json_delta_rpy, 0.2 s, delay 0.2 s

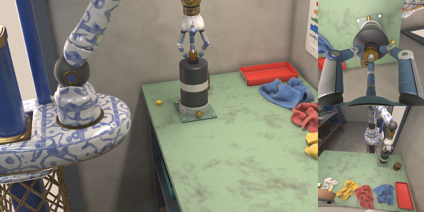R 500 184 253, 1 0 -100, -75 66 0, 45, tips 0 -31 146, 27 15 146, -26 15 146. Base. Camera 115 -1351 926, 14 86 -49, 98 -19 -7

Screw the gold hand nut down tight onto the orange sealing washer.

{"arm": {"position": {"x": -0.3, "y": -0.3, "z": -0.7}, "rotation": {"roll": -0.1, "pitch": 0.0, "yaw": 5.9}, "grip": 0.18, "thumb": {"thumb_x": 0.0, "thumb_y": 9.4, "thumb_z": 0.0}, "index": {"index_x": -7.3, "index_y": -4.2, "index_z": 0.0}, "middle": {"middle_x": 7.8, "middle_y": -4.2, "middle_z": 0.0}}}
